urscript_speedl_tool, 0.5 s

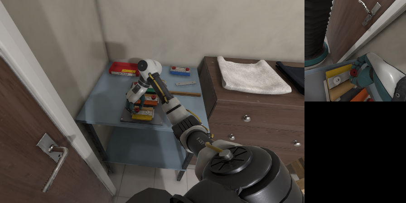R -68 554 483, 0 100 0, -81 0 -59, 22, tips 15 28 124, 24 64 126, 6 66 125, -10 40 66, -22 39 60. Base. Head -39 44. Camera 611, 1 72 70, 100 -2 0

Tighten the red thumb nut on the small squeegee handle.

speedl(in_tool([0.000, -0.001, 0.001, 0.01, 0.00, 1.13]), a=5)
rq_move(247)
set_thumb([0.004, 0.035, -0.011])
set_index([-0.004, -0.017, -0.005])
set_middle([-0.002, -0.020, -0.007])
set_ring([0.000, 0.001, -0.008])
set_little([0.003, 0.000, -0.007])
set_base([0.000, 0.000, 0.000])
set_head([0.00, 0.00])
